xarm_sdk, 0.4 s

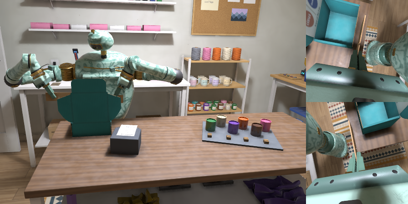R 434 -253 151, 1 47 -88, 100 -1 0, 2. L 451 71 146, 1 -47 -88, -100 -1 -1, 2. Base. Camera 1706 100 528, -94 14 -31, 14 99 2
right.set_servo_cartesian([433.8, -252.6, 151.5, 179.8, -28.0, 89.7])
right.set_gripper_position(16)
left.set_servo_cartesian([450.8, 70.8, 146.5, -179.3, -28.2, -89.9])
left.set_gripper_position(15)
base.move(0.0, 0.0, 0.0)

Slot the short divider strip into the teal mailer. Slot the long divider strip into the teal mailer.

right.set_servo_cartesian([433.0, -252.3, 152.1, 179.7, -28.0, 89.7])
right.set_gripper_position(0)
left.set_servo_cartesian([450.0, 70.9, 147.0, -179.2, -28.2, -90.0])
left.set_gripper_position(0)
base.move(-0.2, -45.1, 0.9)
